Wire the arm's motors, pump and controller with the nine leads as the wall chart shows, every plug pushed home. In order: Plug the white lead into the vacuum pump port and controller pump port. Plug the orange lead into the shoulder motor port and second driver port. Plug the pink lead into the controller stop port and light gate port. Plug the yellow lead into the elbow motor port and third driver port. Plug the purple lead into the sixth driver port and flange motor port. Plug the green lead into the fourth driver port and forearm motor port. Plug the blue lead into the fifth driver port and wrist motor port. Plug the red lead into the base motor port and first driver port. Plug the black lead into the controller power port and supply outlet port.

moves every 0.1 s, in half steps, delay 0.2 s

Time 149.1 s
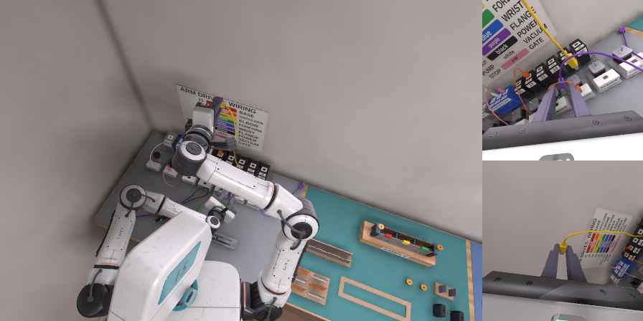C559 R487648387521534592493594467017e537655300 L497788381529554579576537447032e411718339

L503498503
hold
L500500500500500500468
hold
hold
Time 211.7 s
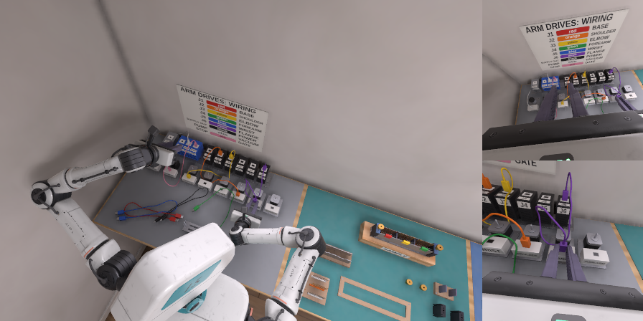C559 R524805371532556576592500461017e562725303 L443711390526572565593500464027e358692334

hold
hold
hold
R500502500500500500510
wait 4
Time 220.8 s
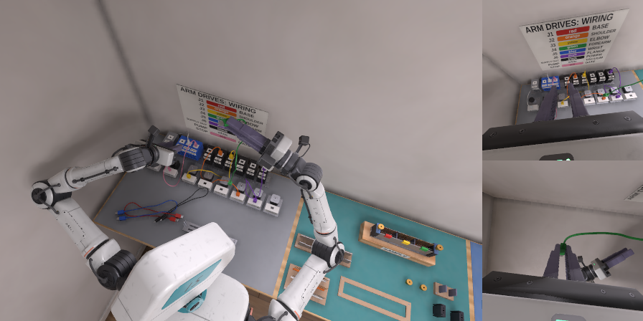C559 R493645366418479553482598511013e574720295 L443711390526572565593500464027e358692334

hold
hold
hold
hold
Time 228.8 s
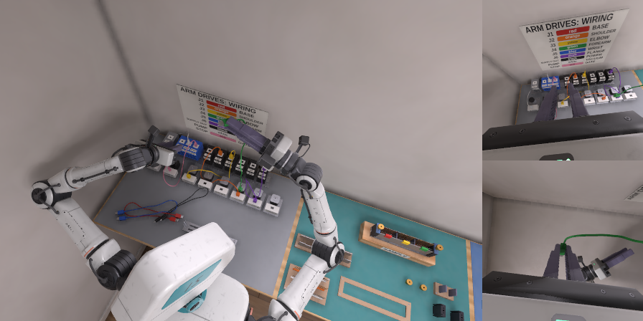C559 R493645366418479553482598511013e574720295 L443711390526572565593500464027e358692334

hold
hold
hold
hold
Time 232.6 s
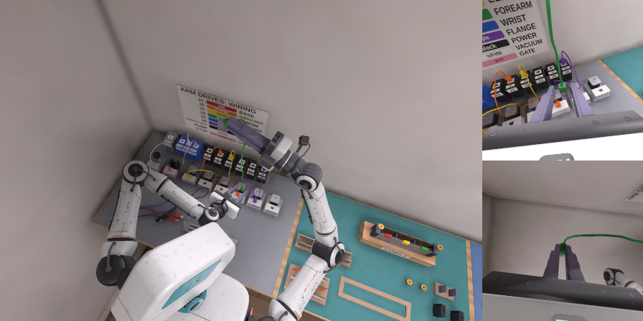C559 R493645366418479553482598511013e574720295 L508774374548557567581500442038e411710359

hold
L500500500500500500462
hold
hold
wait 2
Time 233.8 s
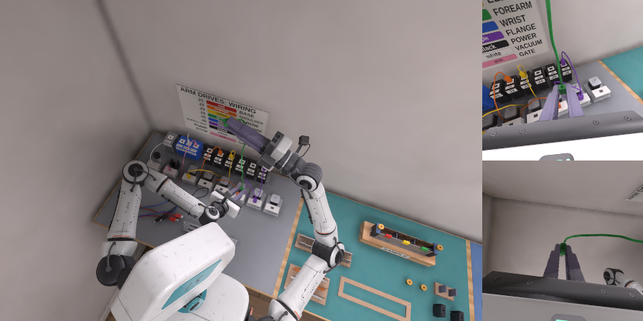C559 R494646367418480553484598512013e574721294 L508773375548557567581500442017e411710359

R578564525533514465500e514542483 L503496564496492502500
R583564526539516459500 L503494566496492502500
R578554525540516455500 L503494564496492502500
R574548523540516452500 L500496561494490503500
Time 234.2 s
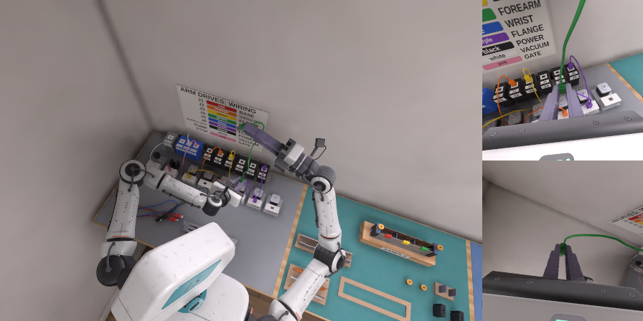C559 R510658372420487558510593535013e577728291 L508773388544560567584499446017e409709359

R573546525538514454500 L500498558494490503500
R571546524537512452500 L502498557497490503500
R571552524538512451500 L503500558497490503500
R573558522538510451500 L503502558496492502500
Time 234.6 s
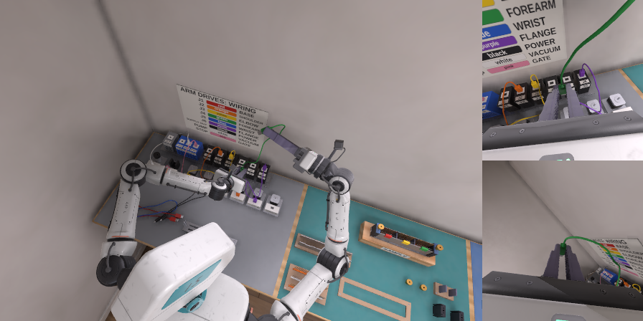C559 R526669377423497564544569557013e580730287 L509772401537563568588499453017e412709359

R576564522537508450500 L502504559496492502500
R577572523534506450500 L502510559496492502500
R574580523531506452500 L500518558499492501500
R561584520527504457500 L501532545499492501500e528516499
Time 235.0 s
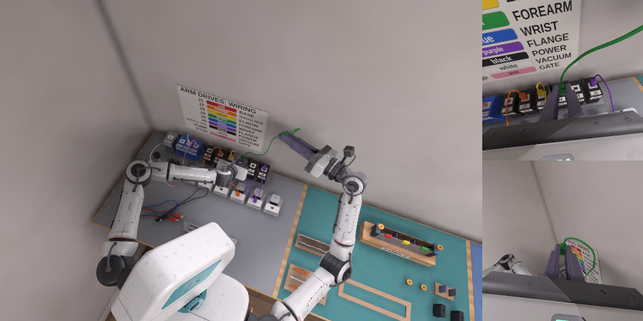C559 R543683381428507569568530567013e582732284 L509773415531566568591499459017e416710359

R547584514523502464500 L499544530499494501500
R528562508514500477500 L502538513
R513538504 L500528503
R504516501 L499514499
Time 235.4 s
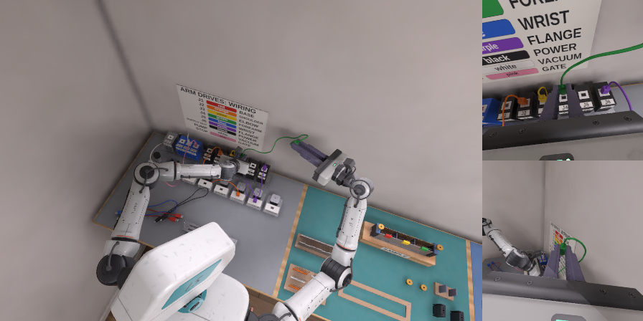C559 R554700385432513572573500569013e583738280 L510781422528567569593500463017e421714359

R500506500
L500500500
hold
hold
L499504501
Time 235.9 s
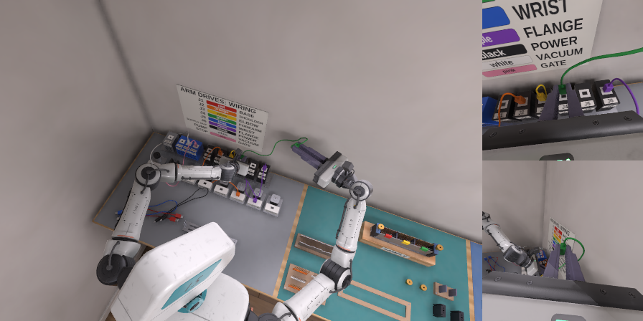C559 R554702385432514572573500569013e583739280 L509783422528567569593500462017e421715359

L499508501500498500500
L499512501
L500512500
L500512500
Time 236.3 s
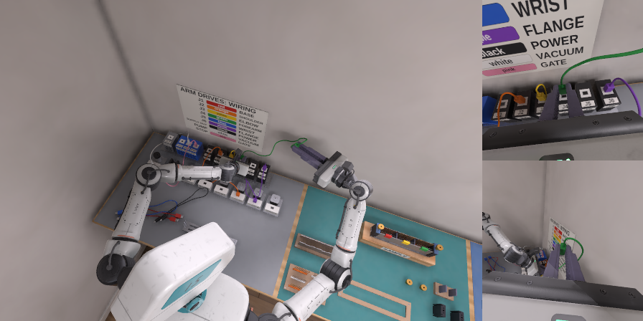C559 R554702385432514572573500569013e583739280 L509785422527567569593500463017e421716359

L500510500
L499510501
L499510501
L500512500
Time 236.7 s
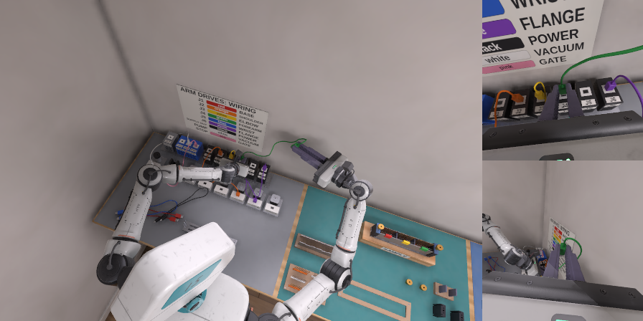C559 R554702385432514572573500569013e583739280 L509787422527567569593500463017e421718359

L500512500
L500516500
L500518500
L500520500
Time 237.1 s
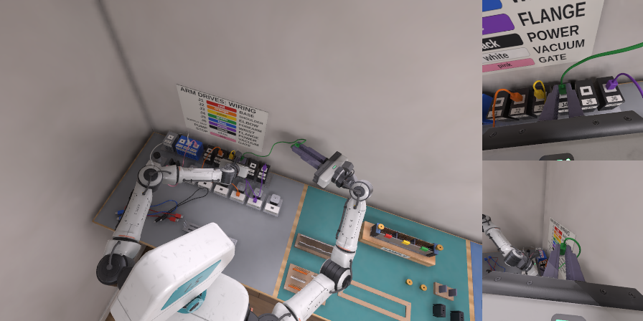C559 R554702384432514572573500569013e583739280 L509789422528567569593500463017e422719359

L500522500
L500526500
L500530500
L500534500
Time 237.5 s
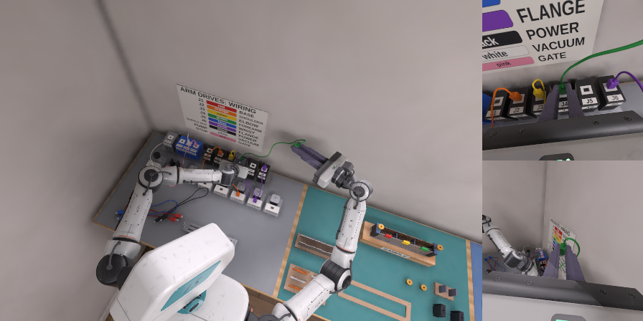C559 R554702384432514572573500569013e583739280 L509789422528566570593500463017e422720359

L500530500
L500534500
L500540500
L500544500
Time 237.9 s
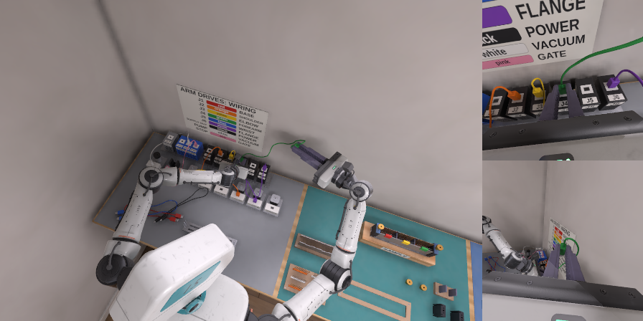C559 R554701384432514572573500569013e583739280 L509790422528565571593500464017e422721359

L500550500
L500506503496500502500
hold
hold
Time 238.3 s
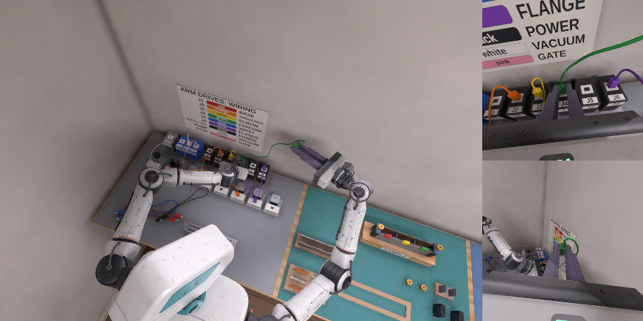C559 R554702384432514572573500569013e583739279 L509791422528564571593500464017e422721359

hold
hold
hold
hold
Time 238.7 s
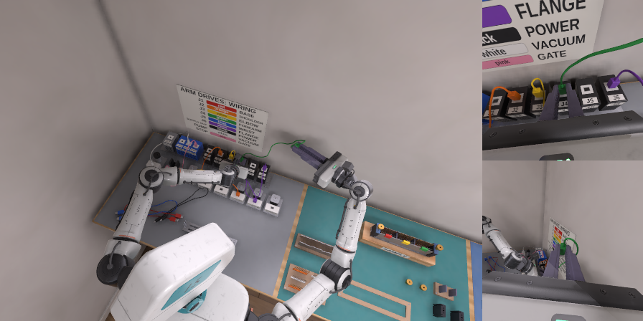C559 R554702385432514572573500569013e583739280 L509791422528565570593500464017e422721359

hold
hold
hold
L500500500500500500500
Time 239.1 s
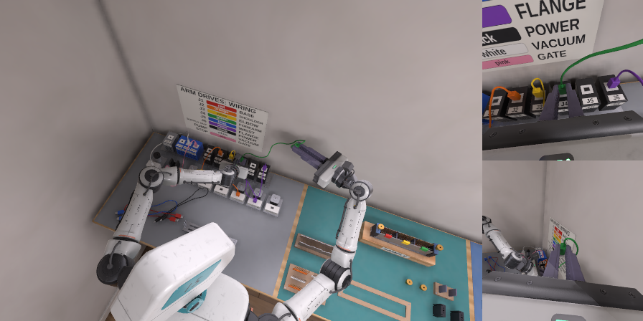C559 R554702385432514572573500569013e583739280 L509791422528565570593500464017e422721359

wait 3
L500502500500500500510
hold
hold
L501500501
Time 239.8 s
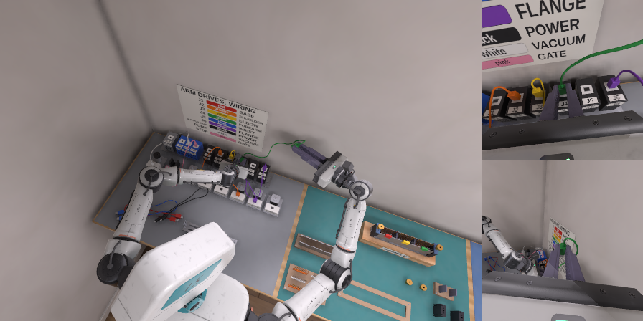C559 R554702385432514572573500569013e583739280 L509791422528565571593500464018e422721359

L500496497499500501500
L494484486496502502500
L488466475
L481440462
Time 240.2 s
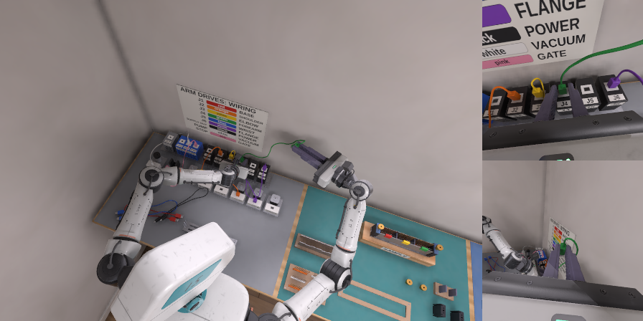C559 R554702385432514572573500569013e583739280 L509790421528566569593500463027e421720359

R499506499 L475420457
R497522494499498499500 L466410463
R495544490497496494500 L458410469
R493574485494494492500 L446416473
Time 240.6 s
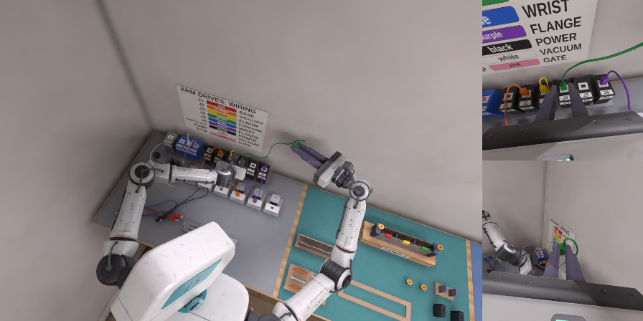C559 R554704384432515572572500569013e583740279 L503773412528566569593499463027e412710359

R488594478491490489500 L434420476e432450485
R488602475491486486500 L429424476
R488602475491486486500 L427426475
R488602475490486485500 L427428475
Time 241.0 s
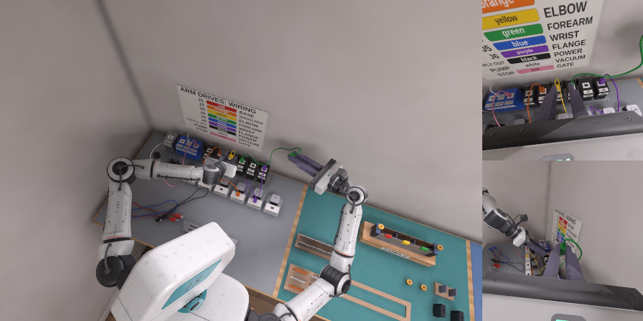C559 R552720381429522567568498573013e584747274 L492757407528566569593500463027e396700356

R487602473488484483500 L426428474
R488604472488484483500 L424428475
R489604473488484483500 L424428475
R489602473488484483500 L426428474
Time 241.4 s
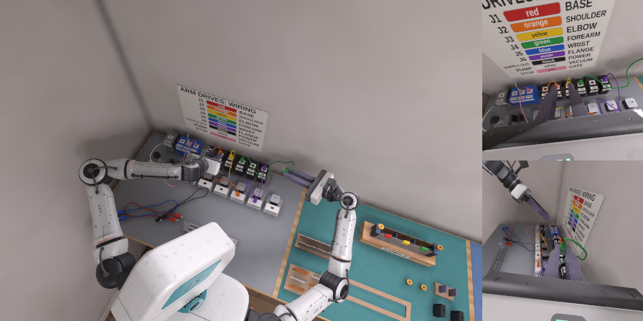C559 R549745374425537555558497581013e584752270 L473739401528566569593499463027e379695350

R488602475490484485500 L427428475
R488602475490484485500 L427428475e442490456
R491602475488484486500 L427430475
R492600476490486488500 L431434476
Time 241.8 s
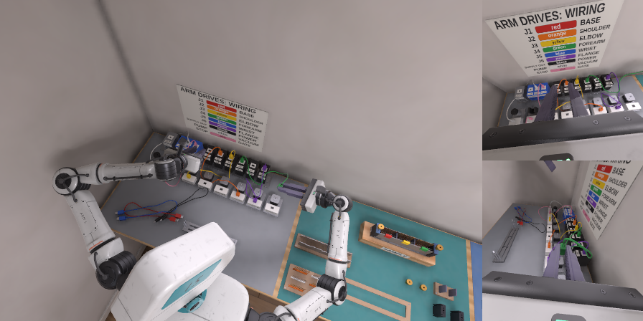C559 R547765369424548544549497587013e582755269 L459726396528566569593499463027e365693341

R492598482491488489500 L441444480
R495592485493490490500 L460462487
R498578490496492493500 L477478495
R498556496 L490490499
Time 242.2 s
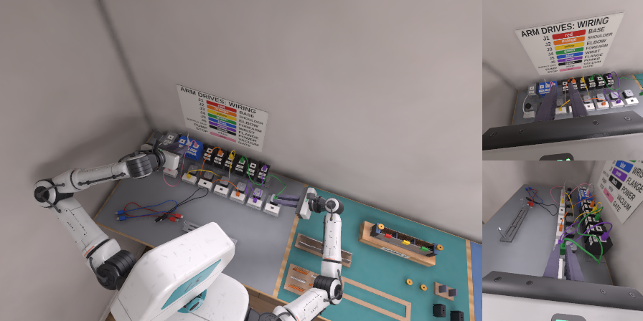C559 R545787365425557532539500592013e580759270 L446712391528566569593500463027e357694334

R500532500
R500514500
L500500500
hold
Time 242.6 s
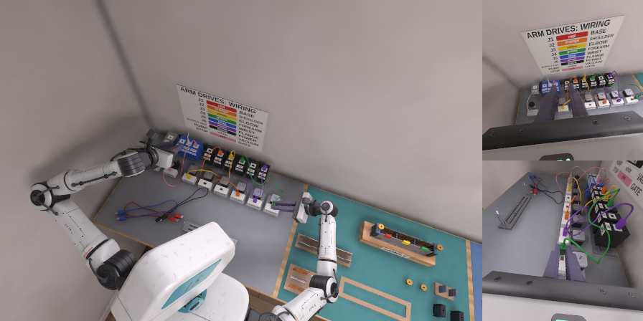C559 R545798364425559529537500593013e578761270 L444711391528567569593500463027e356694333

hold
R501500501
R503504503
R503506506500500497500
R502508504
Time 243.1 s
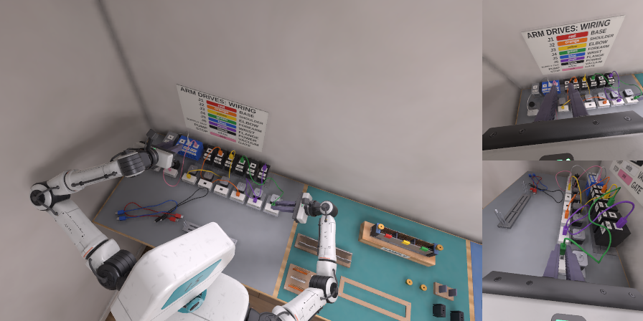C559 R545798364425560530537500593013e578761271 L444711391528567569593500463027e356694333

R500510503
R500512500
R500512500
R501512501
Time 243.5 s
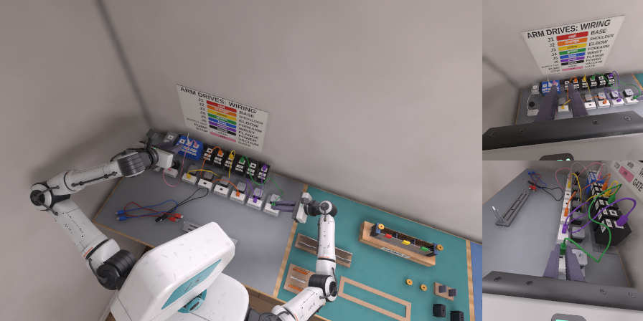C559 R545801364426560530537500593013e577761271 L444711391528567569593500463027e356694333

R500512500
R500512500
R500512500
R501516499
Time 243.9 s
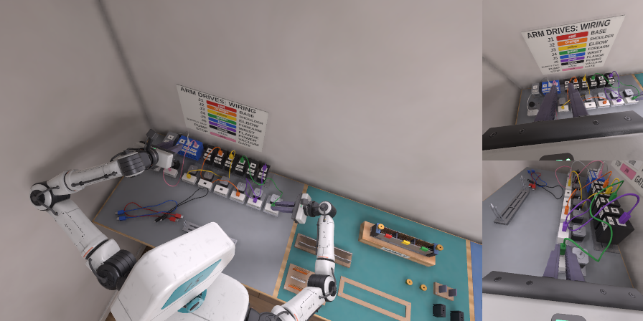C559 R545802364426560530537500593013e577761272 L444710391528567569593500463027e356694333

R501518499
R501518499
R501522499
R500526500
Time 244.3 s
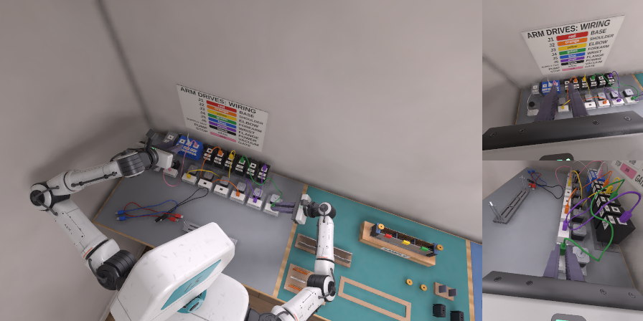C559 R545804364425559530537499593013e576762272 L444710390528567569593500463027e356694333

R500530500
R500528500
R501532499
R501536499
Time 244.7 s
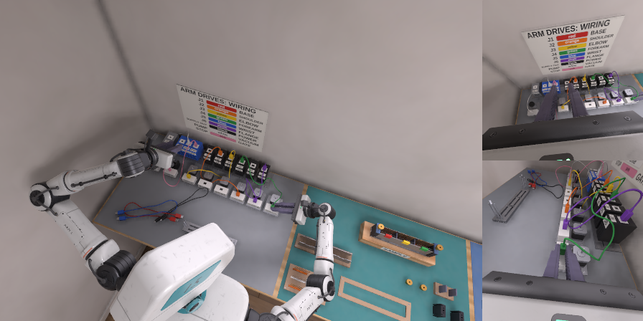C559 R545805364425558530537499593013e576762272 L444710390528567569593500463027e356694333

R500542500
R500546500
R502504504500500500500
hold
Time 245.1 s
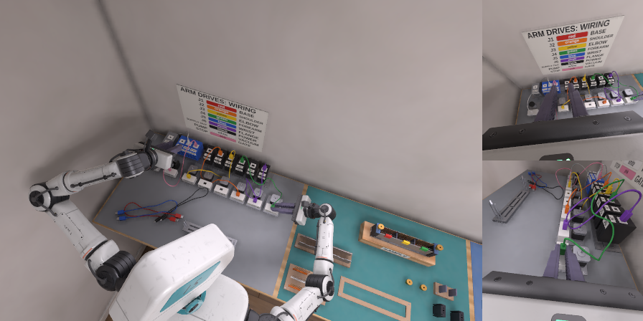C559 R545805364424557531536499593013e575762272 L443710390528566569593500463027e356694333

hold
hold
hold
hold
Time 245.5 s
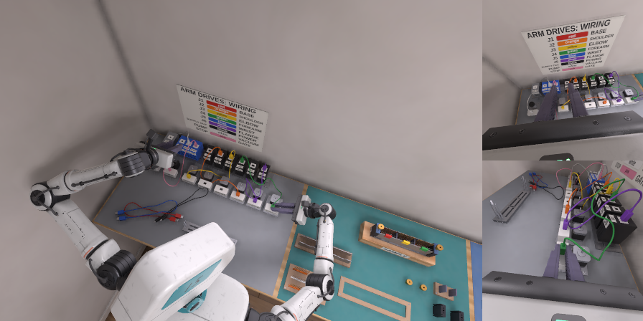C559 R545805364424557530536499593013e576762272 L444710391528567569593500463027e356694333

R500502500500500500500
hold
hold
hold
R501502501500500500514
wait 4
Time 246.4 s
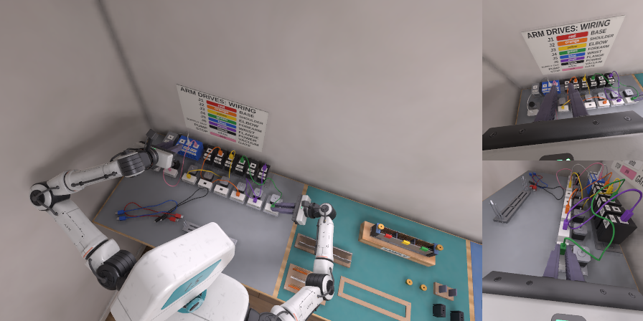C559 R545805364423557530536499593018e575762273 L444710391528567569593500463027e356694333

hold
R501494499 L499504499499498499497
R511482497500502500500 L489514495494490492500
R524466492 L476526491488480486500
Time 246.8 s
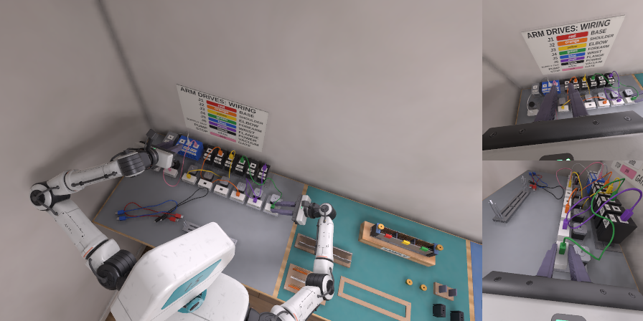C559 R546805364424557530536500593027e576762272 L443711391527567569593498464027e356694333

R532442478 L463540484481468476500
R534424464 L456550480477456470500
R527420448 L453550480476450467500
R518422434 L457546481476448467500
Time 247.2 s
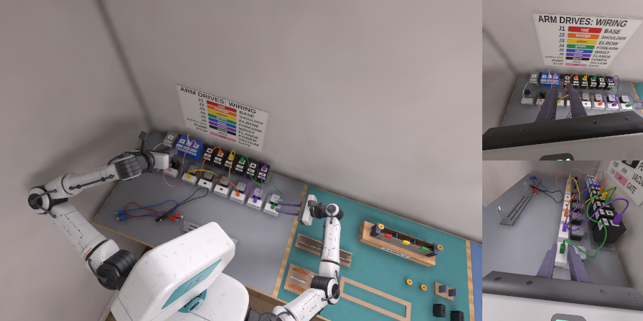C559 R552793360424557531537499593027e581759267 L436719388524571566597479487024e352699331

R511428428 L460544481475448468500
R505432425500498500500 L460544481477448470500
R501434421 L461542483479446469500
R498434418 L463540484481444471500
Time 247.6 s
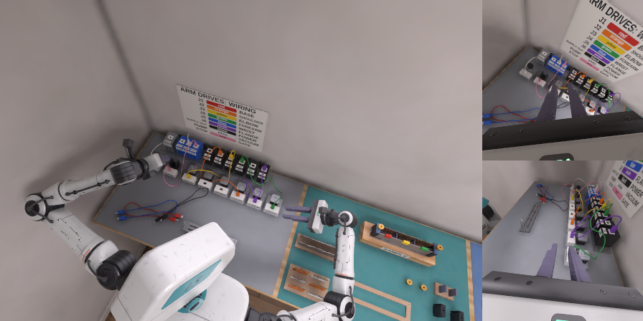C559 R554775342425558531537499593027e589754252 L426730383516578560582456535024e347704327

R498436418 L466538484482444472500
R498438421 L466536484482444472500
R498442426 L464536485484442474500
R498448435 L466536484484442476500
